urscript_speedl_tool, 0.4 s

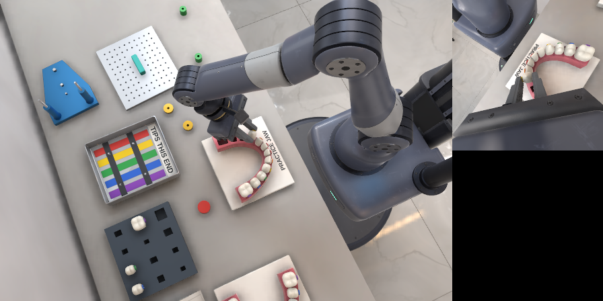R 59 926 309, 58 79 -19, -31 0 -95, 22. Base. Camera 1868, 0 96 27, 100 0 0

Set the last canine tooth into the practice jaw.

speedl(in_tool([-0.031, -0.001, 0.042, 0.00, 0.00, 0.00]), a=5)
rq_move(254)
set_base([0.000, 0.000, 0.000])
